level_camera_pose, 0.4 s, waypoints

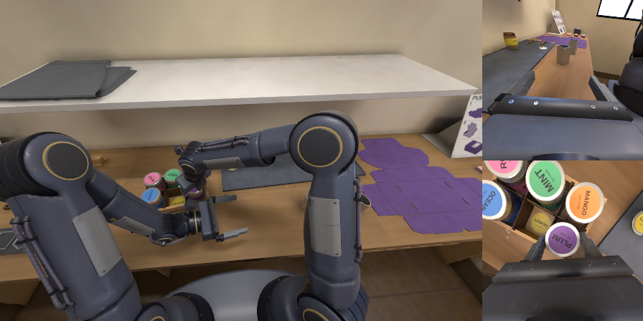R -177 539 375, -25 94 23, 68 0 74, 68. L -10 531 266, 95 14 28, 28 0 -96, 110. Base. Head -8 46. Camera 635, 0 73 69, 100 0 0
R456635344475594523568500574068 L497633317595514528528500404110 B500500500 E500500

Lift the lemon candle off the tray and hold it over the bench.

R456634344475594523568500574079 E501500
